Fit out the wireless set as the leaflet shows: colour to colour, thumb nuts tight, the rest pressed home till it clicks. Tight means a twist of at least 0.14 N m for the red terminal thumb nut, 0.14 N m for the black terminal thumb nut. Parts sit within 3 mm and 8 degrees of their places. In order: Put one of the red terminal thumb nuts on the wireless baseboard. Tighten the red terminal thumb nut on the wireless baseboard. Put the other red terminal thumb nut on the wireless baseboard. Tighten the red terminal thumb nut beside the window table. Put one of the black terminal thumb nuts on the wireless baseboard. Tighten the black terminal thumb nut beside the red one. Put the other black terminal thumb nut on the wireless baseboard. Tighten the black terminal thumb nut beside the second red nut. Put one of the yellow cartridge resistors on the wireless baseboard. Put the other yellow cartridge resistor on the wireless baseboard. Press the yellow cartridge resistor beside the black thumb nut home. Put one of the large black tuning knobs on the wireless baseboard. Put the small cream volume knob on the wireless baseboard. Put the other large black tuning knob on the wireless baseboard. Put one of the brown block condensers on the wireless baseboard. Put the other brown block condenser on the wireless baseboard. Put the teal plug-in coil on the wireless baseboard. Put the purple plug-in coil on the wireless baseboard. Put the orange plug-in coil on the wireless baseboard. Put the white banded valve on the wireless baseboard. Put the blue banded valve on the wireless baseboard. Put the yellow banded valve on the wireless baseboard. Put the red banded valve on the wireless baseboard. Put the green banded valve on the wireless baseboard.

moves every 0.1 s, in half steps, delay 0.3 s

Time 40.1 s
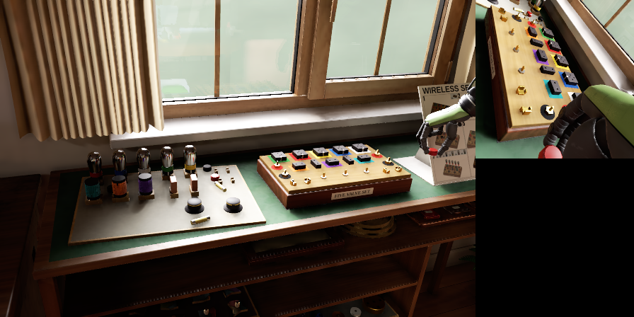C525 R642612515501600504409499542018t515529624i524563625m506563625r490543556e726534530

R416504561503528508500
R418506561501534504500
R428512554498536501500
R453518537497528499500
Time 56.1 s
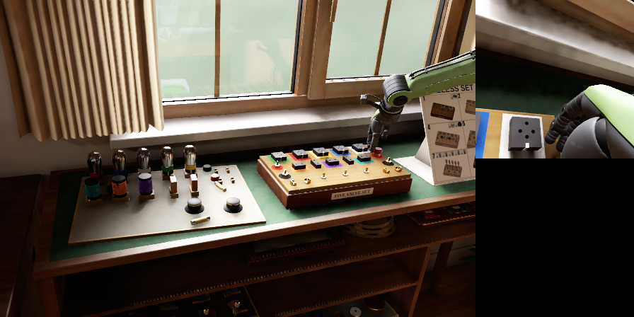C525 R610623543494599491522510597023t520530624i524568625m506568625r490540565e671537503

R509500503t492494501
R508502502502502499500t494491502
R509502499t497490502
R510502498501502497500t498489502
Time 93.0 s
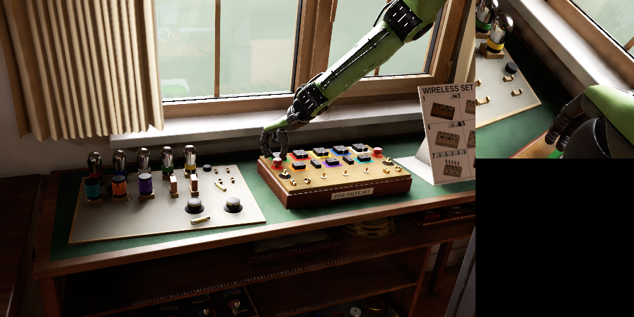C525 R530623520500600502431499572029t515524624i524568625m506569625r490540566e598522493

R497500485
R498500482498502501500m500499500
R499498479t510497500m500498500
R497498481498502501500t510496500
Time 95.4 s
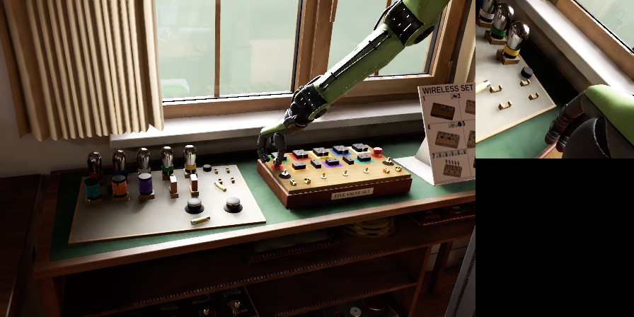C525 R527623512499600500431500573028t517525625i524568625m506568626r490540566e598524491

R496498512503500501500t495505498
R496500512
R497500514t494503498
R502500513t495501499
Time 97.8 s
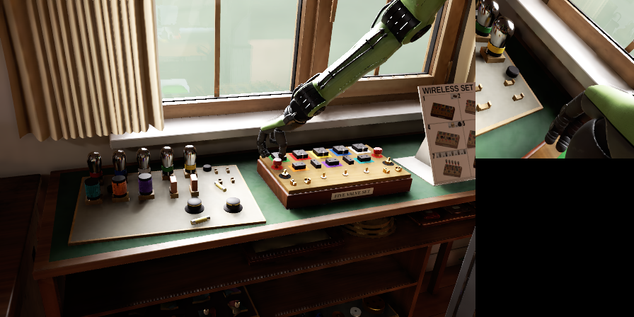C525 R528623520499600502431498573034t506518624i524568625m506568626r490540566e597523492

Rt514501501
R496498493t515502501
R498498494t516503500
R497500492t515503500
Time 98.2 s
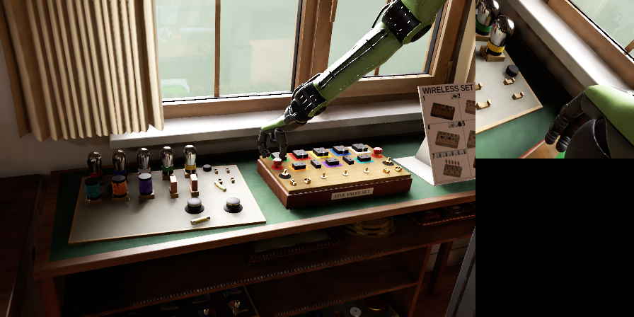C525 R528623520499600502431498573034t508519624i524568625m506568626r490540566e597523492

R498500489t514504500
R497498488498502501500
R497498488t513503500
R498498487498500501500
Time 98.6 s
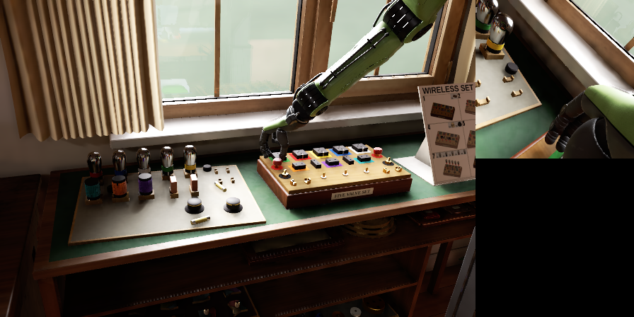C525 R530623520500600502431498572031t514522625i524568625m506568626r490540566e597522493

R497498485
R496500483498502501500
R498500482t511498500m500499499
R499498479498502501500t511497500m500498499
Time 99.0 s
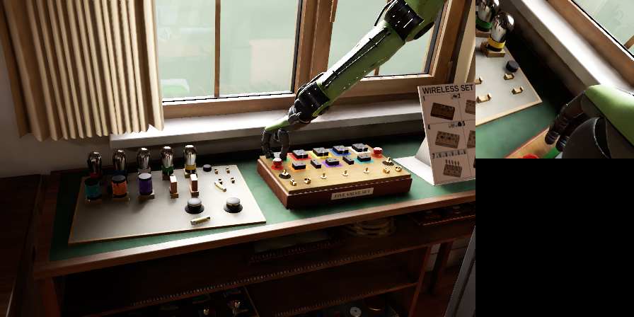C525 R531623520500600501431499572026t516527625i524568625m506569626r490540566e598521493

R496498479t510496499
R494498480t510497499m500496498
R494500483498502501500m500495498
R495500484
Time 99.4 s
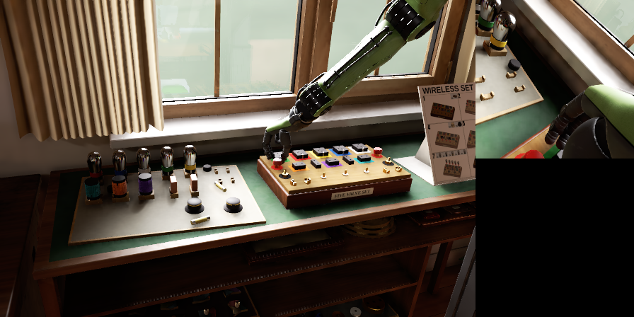C525 R532623518501600501431500573029t515525625i524568625m507571626r490540566e599521493

R493498486t507507499
R492498488t504508499m500501501
R492500491t502509499
R493500493500500500500t500510499m500502501
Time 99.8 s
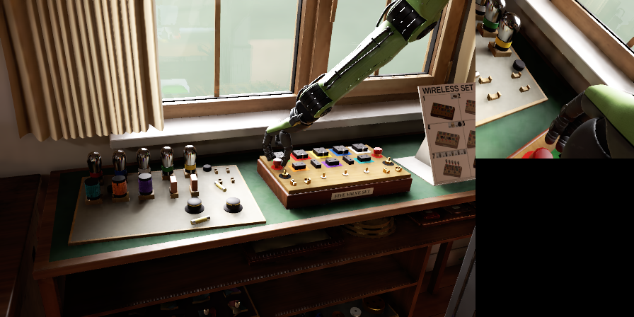C525 R532623515501600500431500573033t521518624i524568625m507566624r490540566e599522493

R493500493t499510499
R491500494t498510499
R490500495t498510499
R491500497t497510499
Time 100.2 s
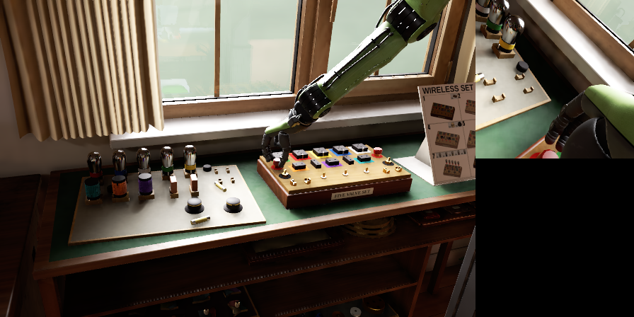C525 R531623514501600500431501573031t521521624i524568625m507568625r490540566e599522493

R490500499t497510499
R491500501t497510499
R491500504501500502500
R489500505t498511498
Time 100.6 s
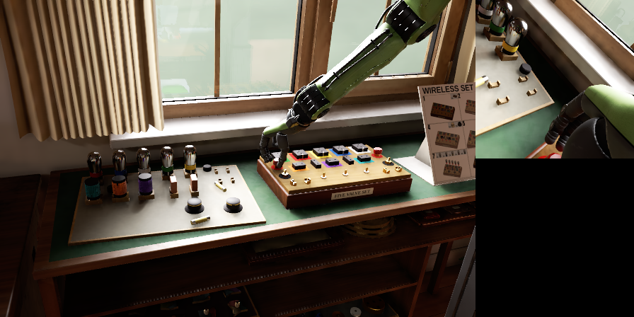C525 R529623512500600500431500573029t518523625i524568625m507568625r490540566e599523492

R490500507
R491500508t498511497
R494500509t497509497
R495498510t496507497
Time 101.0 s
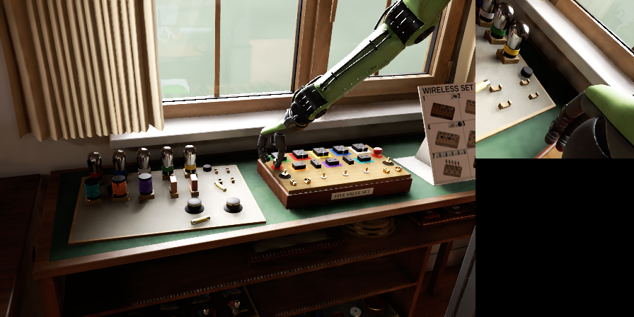C525 R527623512500600500431500573028t517525625i524568625m507568625r490540566e598524491

R495498510503500501500t495504498
R496498512t495502499
R498500511t494499500
R500500512t494498500
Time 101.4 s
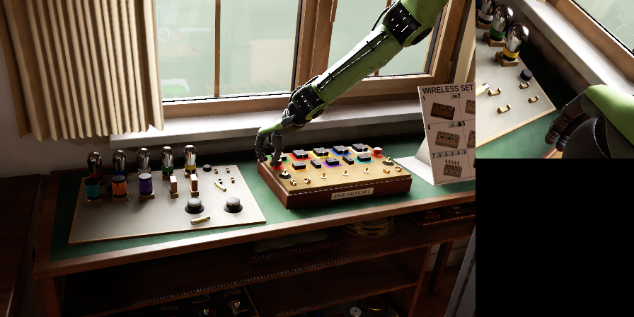C525 R525623513499600500431499573021t518532623i524568625m507568625r490540566e597524491

R500500512t494497500
R502500513t494497501
R504500514t494496501
R507500514502500499500t494496501
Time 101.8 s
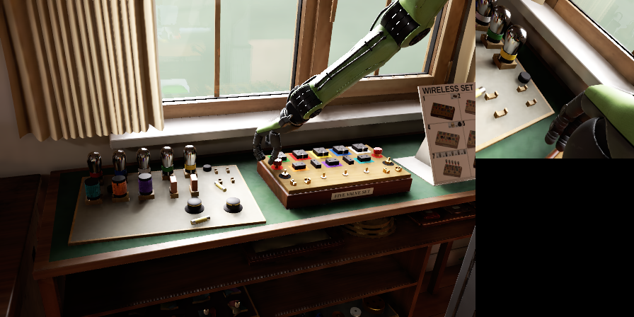C525 R524623514498600501431498573022t516531623i524568625m507568625r490540566e596524491

R509500513t493495500
R509502513t493494500
R510502512t493493500
R512502511t493492501
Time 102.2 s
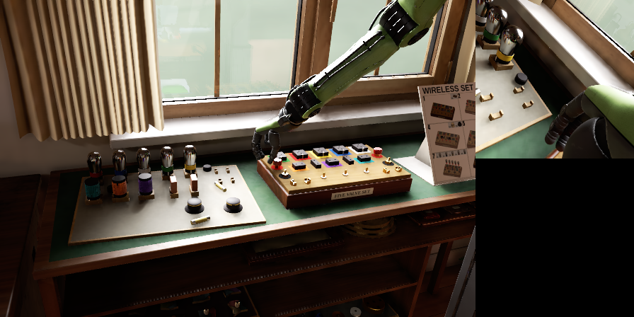C525 R524623516498600502431497573023t516530624i524568625m507568625r490540566e595524491

R515502512t492491501
R518502512
R520502513t490490501
R522502512t489489501
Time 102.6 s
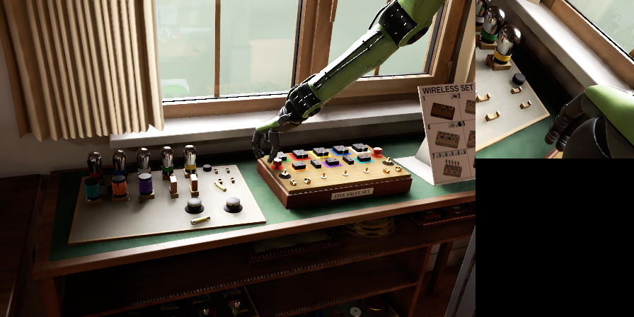C525 R524622517498600502432497573023t517529624i524568625m507568625r490540566e595524491

R522504512t487488501
Rt486486501
Rt485485501
Rt484483500
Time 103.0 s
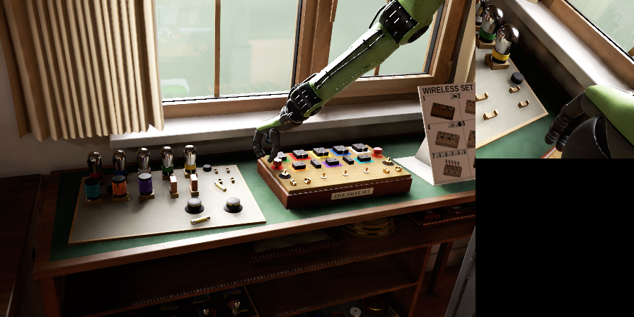C525 R525622518498600501432497573022t520531624i524568625m507568625r490540566e596523492

Rt483482500
Rt482481500
R524504511t481480500
R527504509t480480500
R530504509501500497500t479478499
R534504509t478477499
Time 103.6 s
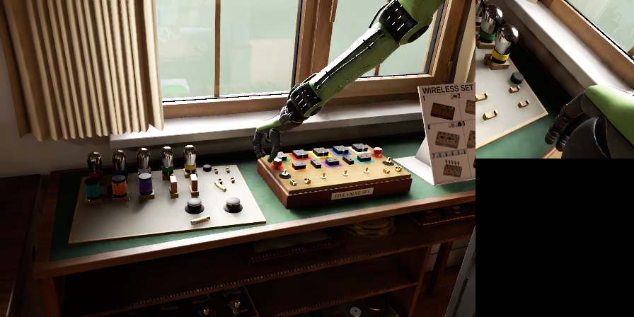C525 R525622518497600501432497573022t519531623i524568625m507568625r490540566e596523492

R538504507t477475499
R538506504501498494500t477472499
R539508501t479470500
R534508494498500497500t485467500
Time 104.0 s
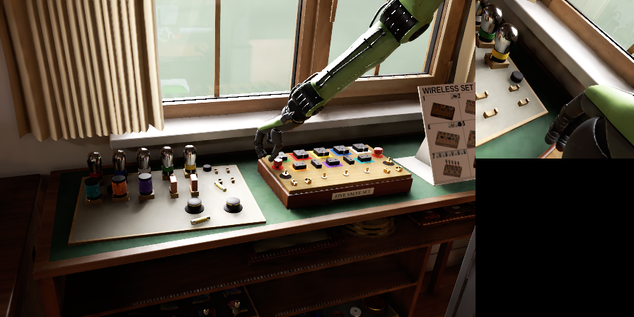C525 R526622518497600500432498573019t518534622i524568625m507568625r490540566e597522493

R512496485499500498500t510502502
R506500477t516508502
R499502472499500498500t516519500i499495499m499494498r500500498
R492500474t510529494i499489497m499488496r500500497
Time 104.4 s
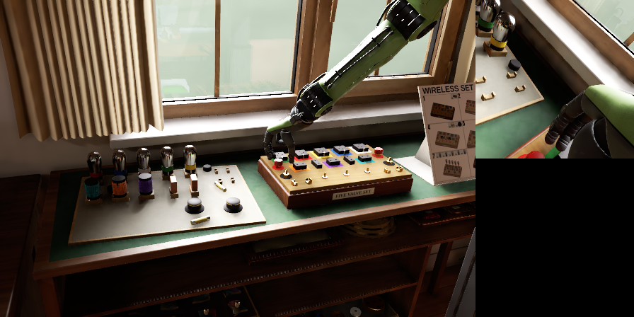C525 R532623517500600500432500573042t497511622i524568625m507569625r490540566e600521494

R493498483500492500500t506530491i499487496m499487495r500500497
R495494492498482501500t503499501i501506501m500505502r500500502
R494494494498480501500t504496502i501508502m501508503
R494494494498482501500t504496502i500508502m501509503
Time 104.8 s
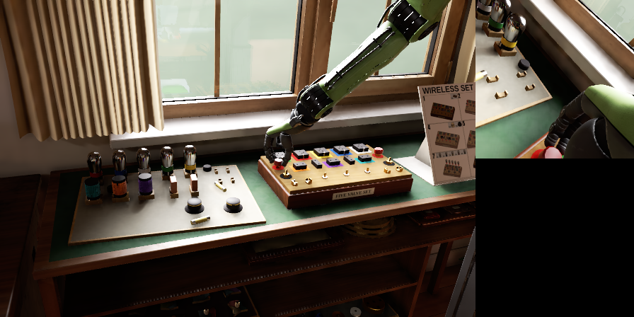C525 R532623512502600499431502573019t512528623i523562624m506562623r490541563e600522493

R498498497500488500500i500503501m500503501
Rt500501500i500499500
R501500502500500500500m500498499
hold
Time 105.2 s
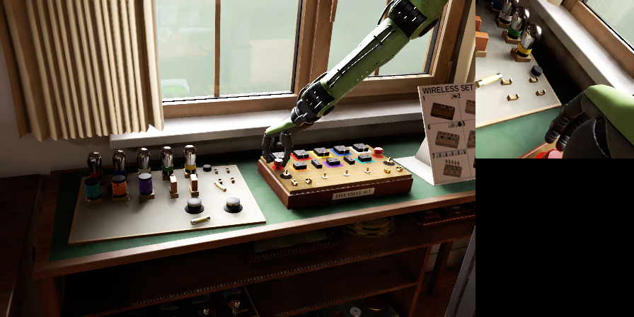C525 R531622511501600499422502563030t516524625i524570626m507570626r490541566e601520494

hold
hold
R503498498t499506499i500494499m500495500
R506498498t499506500i500494500
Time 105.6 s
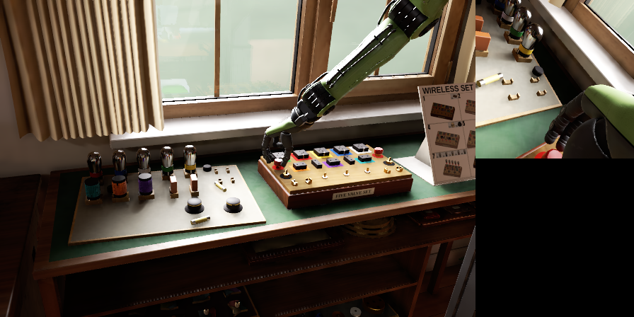C525 R531622511501600499422502562028t516525625i524568626m506568625r490541566e601520494

Rt500506500i500495500m500495500
Rt500505499i499499500m500498499
Rt501515495i499495498m499493497r500500498
R503502501500502500500t502524490i498491496m499488494r500500497
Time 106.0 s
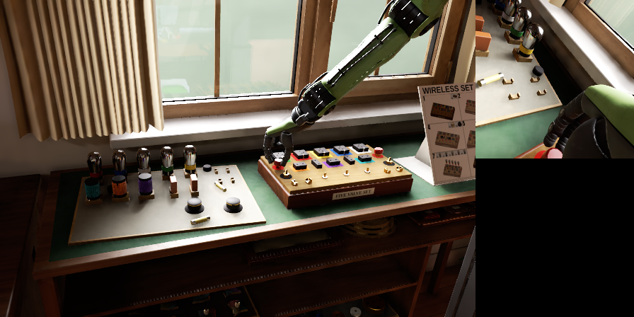C525 R532622511501600499422502562021t515528625i524563625m506565626r490541566e601520494

R501500502500510500500t502526489i499490496m499487494
R501500502500518500500t501526490i499489496m500485494r500500497
R501500502500530500500r500500497
R501498502503540501500i498491497
R501500502503548501500r500500497
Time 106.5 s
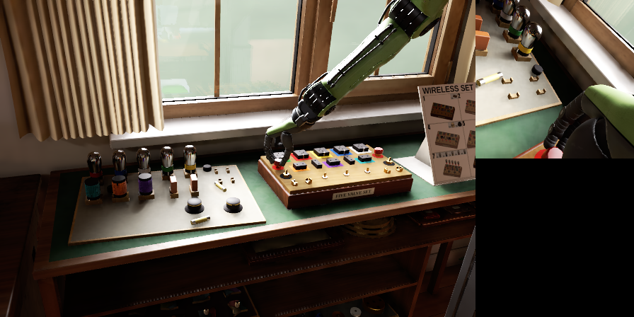C525 R532622511501600499424502564016t516531624i523560624m506565625r490541563e601520494

R501500502504552502500t505527490
R502500503505554504500
R504500502507554503500t509526490i499494498m498484493r500501498
R504500502507550503500t511525491i499495498
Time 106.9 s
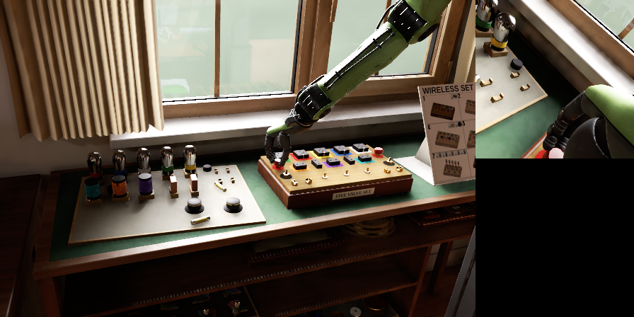C525 R531622511500600499444501583016t512531624i524558624m508565625r490541560e600523492

R505500504507546503500
R506500501506538501500t513523492i499496499r500501499
R506500501504528499500i499497499
Rt515522492
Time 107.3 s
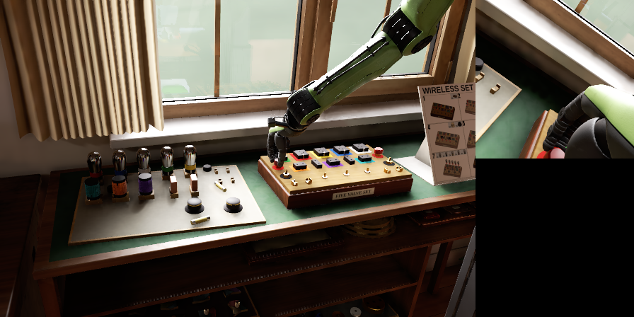C525 R531622511498600503478497598015t509531623i524557624m508566625r490541557e596529487

R508500502502508499500t508520493r500501499
Rt498512496i499496499m498481492
Rt494507498m498488496
Rt494506498m498489496
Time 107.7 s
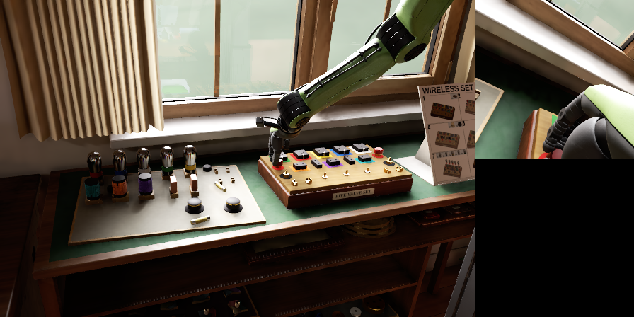C525 R530622511498600506497494600006t521539622i523556623m508566625r490542556e593532483

Rt493501500i500500499m499493497r500499502
Rt493489503i501507501m500499498r500497506
Rt492481504i501511502m500504499r500498506
R515502497499500498500t492480504i501510502m499504500r500499506
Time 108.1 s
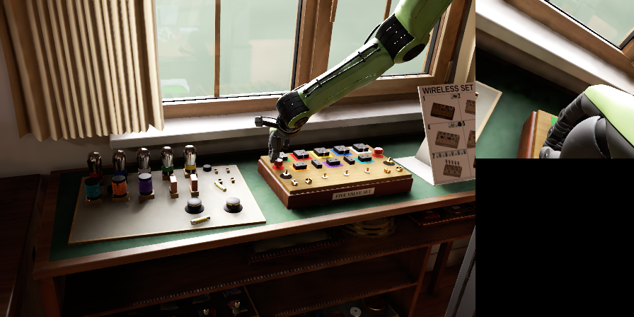C525 R530622512498600506499494600000t523545620i523556624m507564626r490543556e592532483

R513502498499490498500t490481503i500506501m499504500r500500505
R506498498497476499500t493489500m500502500
R500498500494462499500t499498500m500501500
R500502500493450497500t502503500m500499500
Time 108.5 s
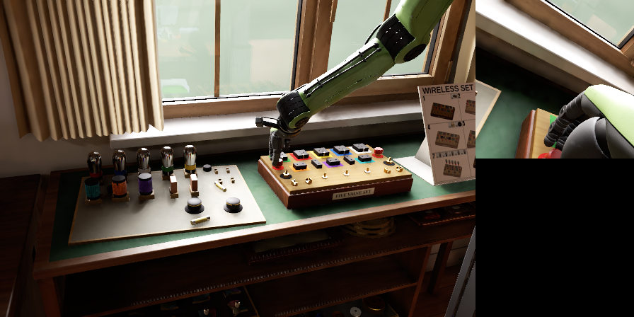C525 R531622512498600506499494600022t518529624i524566625m506567625r490541562e593532483

R500502500493444497500t502505500
R500500500495446496500
R500498500496458498500
R502500499497470499500
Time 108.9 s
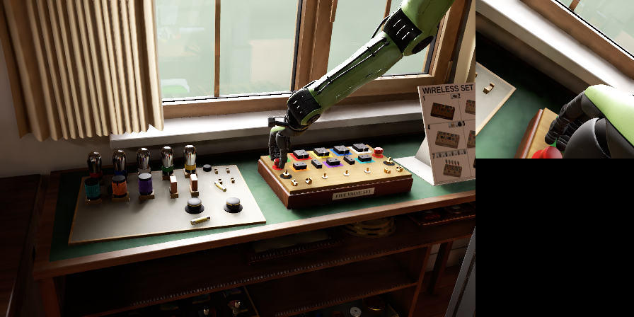C525 R532622512499600502472497596031t514522624i524568625m506569625r490541566e597528488

R500500500499484498500
hold
hold
hold
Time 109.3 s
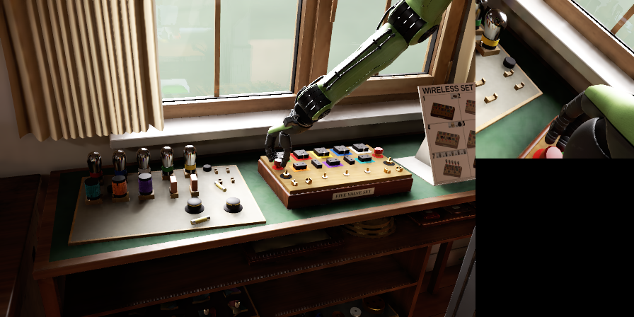C525 R532622511500600499443501582028t515525624i524568625m506568625r490541566e600523492

Rt500505500i500495500m500495500
R499500498498500501500
Rt500505500i500494500m500495500
Rt501503499i500498499m500498499
Rt502512496i499495498m500494497r500500498
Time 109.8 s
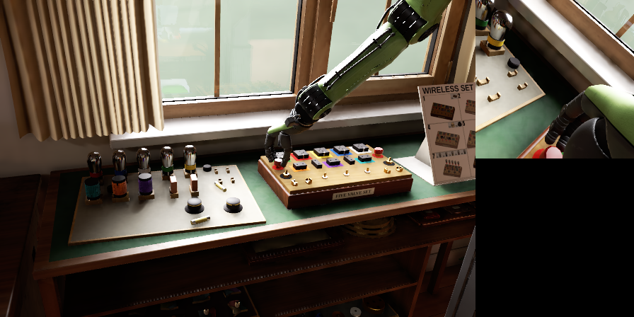C525 R532622512501600499441501581026t515526624i524567626m506567625r490541566e600523492

R501500497500502500500t502520493i499492497m500490496r500500497
R501498497500508500500
R499498498501516502500i499492497r500500497
R499498498503528501500r500500497
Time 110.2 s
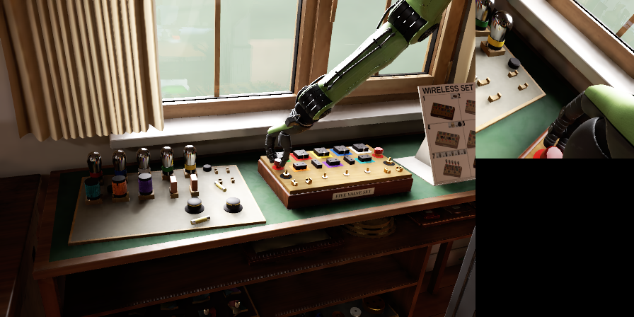C525 R532622511500600499441501581019t515530624i523562625m506564625r490541565e600523492

R500498500504536502500t503520494i498492498m499489496
R500500500504542502500t505522492i498491497m499487494r500500497
R502500499504546502500t507525491i498490497m499486494
R502500499507544503500t509527490m499485493r500501497
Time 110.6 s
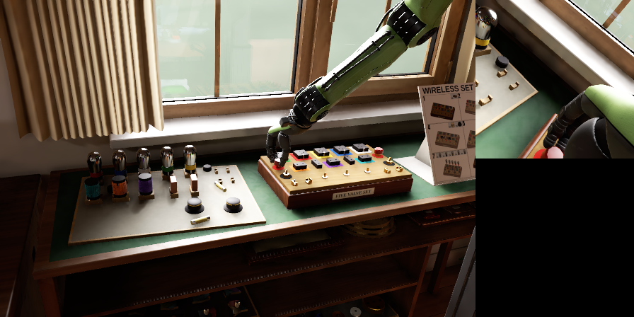C525 R532622511500600500455500589017t512530624i524561624m507565625r490541561e600524491

R502500499506540501500m499484493
R502498499506532501500t512526490
R503498501503524501500t514526491r500501499
R504500499503512501500
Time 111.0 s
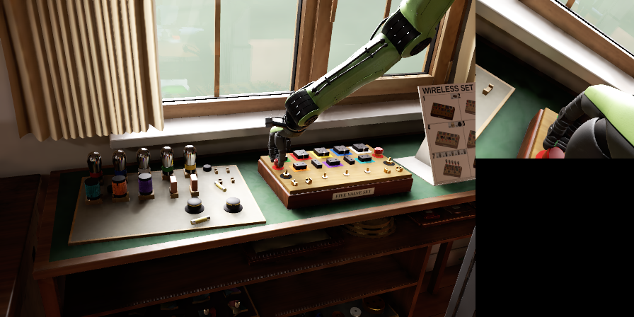C525 R531622511498600504485496599016t508531623i524559624m506566625r490541557e596529486

R504498499t516524491i498493497r499501499
Rt516523492i498494498
Rt517521493i498495498m498484493
Rt513516495i499496498m499488495
